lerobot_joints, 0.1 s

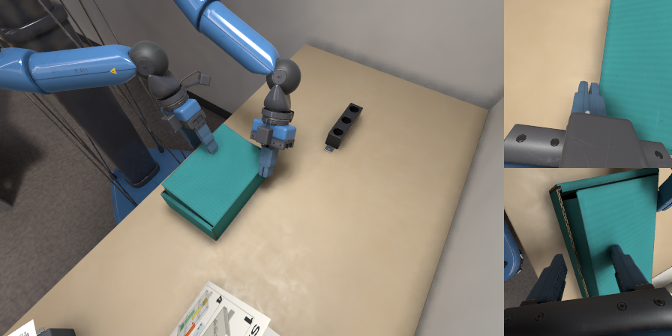R joints -42 2 90 -17 -73 134, 446 32 104, 42 1 -91, 91 0 42, 62. L joints -2 27 45 39 -63 -108, 613 75 76, 20 -56 -80, -97 0 -24, 3. Torso joints 832. Base. Camera 801 -211 617, -34 42 -84, 80 60 -3
{"right_j1.pos": -42.1, "right_j2.pos": 1.7, "right_j3.pos": 90.1, "right_j4.pos": -16.8, "right_j5.pos": -73.3, "right_j6.pos": 134.0, "right_grip.pos": 66, "left_j1.pos": -1.9, "left_j2.pos": 26.9, "left_j3.pos": 45.0, "left_j4.pos": 38.6, "left_j5.pos": -62.7, "left_j6.pos": -107.7, "left_grip.pos": 3, "t1.pos": 831.7, "forward.pos": 0.0, "left.pos": 0.0, "turn_left.pos": 0.0}

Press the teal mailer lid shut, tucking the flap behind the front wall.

{"right_j1.pos": -41.1, "right_j2.pos": 3.4, "right_j3.pos": 87.1, "right_j4.pos": -13.8, "right_j5.pos": -75.1, "right_j6.pos": 132.5, "right_grip.pos": 66, "left_j1.pos": -1.9, "left_j2.pos": 26.9, "left_j3.pos": 45.2, "left_j4.pos": 38.6, "left_j5.pos": -62.8, "left_j6.pos": -107.7, "left_grip.pos": 7, "t1.pos": 831.6, "forward.pos": 0.0, "left.pos": 0.0, "turn_left.pos": 0.0}
